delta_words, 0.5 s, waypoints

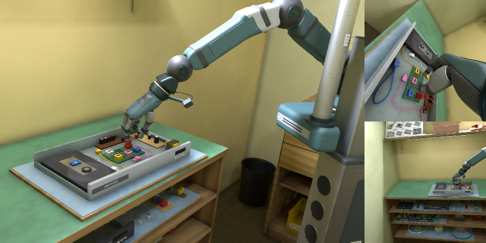R -99 402 966, -14 97 22, -81 2 -58, 14, tips 15 27 124, 16 67 126, 6 44 74. Base. Camera 490, 3 33 94, 99 -10 0

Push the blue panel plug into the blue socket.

R right 9 down 8 near 38 tipnear 8 cw 13 tipright 10 open 1t500500500i500500499m500500500 B500500500
